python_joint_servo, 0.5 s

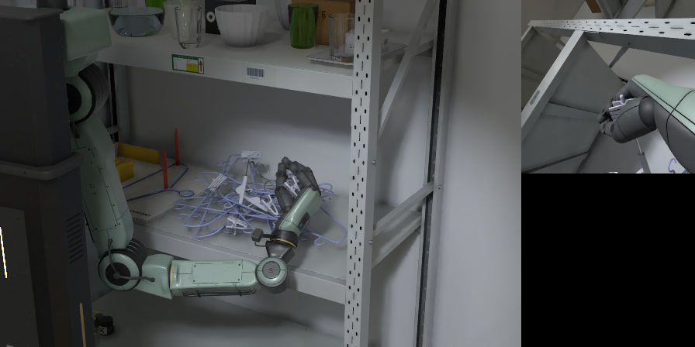R joints 72 6 90 135 -75 -7, 381 -353 249, 55 63 56, 46 -78 42, 0, tips 19 50 148, 31 62 150, 8 62 150, -14 49 73. Torso joints 497. Base. Camera -1274 -1101 901, 84 41 -35, 44 -90 -1
arm.servo_j([1.252, 0.102, 1.564, 2.348, -1.310, -0.131])
arm.gripper.move(0.000)
arm.move_thumb(0.019, 0.050, 0.148)
arm.move_index(0.031, 0.062, 0.150)
arm.move_middle(0.008, 0.062, 0.150)
arm.move_ring(-0.014, 0.049, 0.073)
torso.move(0.497)
base.move(0.000, 0.000, 0.000)

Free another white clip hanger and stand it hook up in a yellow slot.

arm.servo_j([1.204, 0.151, 1.669, 2.154, -1.197, 0.046])
arm.move_thumb(0.019, 0.051, 0.148)
arm.move_index(0.030, 0.060, 0.150)
arm.move_middle(0.008, 0.061, 0.149)
